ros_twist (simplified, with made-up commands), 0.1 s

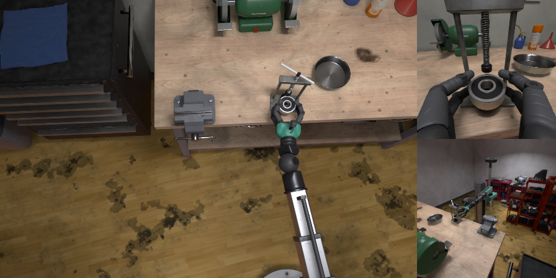R 168 -959 63, -7 -98 -16, -100 7 0, 42, tips 18 -29 147, 18 29 147, -18 39 148, -18 -39 148. Camera 460 -496 1255, 2 -26 -97, -100 -1 -1

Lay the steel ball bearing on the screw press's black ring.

twist: {linear: {x: -0.004, y: -0.064, z: 0.001}, angular: {x: 0.00, y: 0.00, z: 0.00}}
gripper: {position: 0.042}
thumb: {thumb_x: 0.000, thumb_y: 0.000, thumb_z: 0.000}
index: {index_x: 0.000, index_y: 0.000, index_z: 0.000}
middle: {middle_x: 0.000, middle_y: 0.000, middle_z: 0.000}
ring: {ring_x: 0.000, ring_y: 0.000, ring_z: 0.000}
